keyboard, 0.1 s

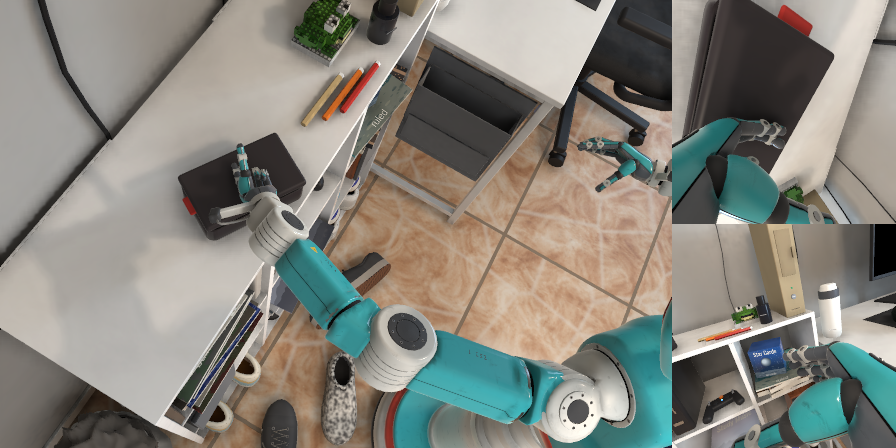R 535 847 455, -90 38 -22, -27 -8 96, 63, tips 10 -8 81, 14 69 82, 3 70 83, -8 70 80, -19 69 68. L -34 810 412, -32 -13 94, 5 -99 -12, 63, tips 10 7 81, 16 -70 82, 5 -63 84, -6 -26 43, -14 -25 39. Camera 917, 12 92 36, 99 -13 0

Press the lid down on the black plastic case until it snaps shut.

R> a1 f1 w2 L> a1 r8 w1
